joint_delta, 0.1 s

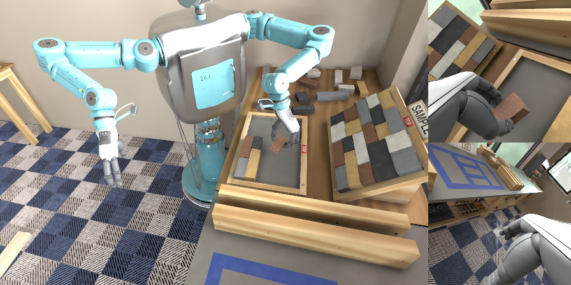R joints 58 111 -60 133 59 -54 66, 380 -475 164, 0 -1 -100, 91 -42 0, 96, tips 15 -12 123, 21 106 124, 4 106 125. L joints 96 24 -98 103 64 -85 112, 497 69 84, -21 -20 -96, -85 -45 28, 31, tips 15 -26 124, 21 -71 125, 5 -73 125. Torso joints 261. Base. Camera 1003 -420 715, -68 30 -67, 48 87 -10

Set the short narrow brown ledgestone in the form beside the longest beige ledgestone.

R501503501501504501498500 L495374518338544471526485t503473491i499519494m499508497 T499 B500500500
